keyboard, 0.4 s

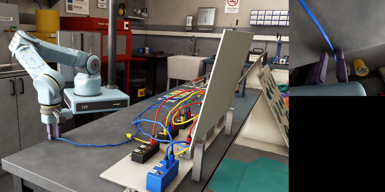R -314 379 868, 1 100 -1, -62 0 -79, 20. Camera 393, 1 24 97, 100 -4 0

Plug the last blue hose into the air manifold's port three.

> d3 f3 w4
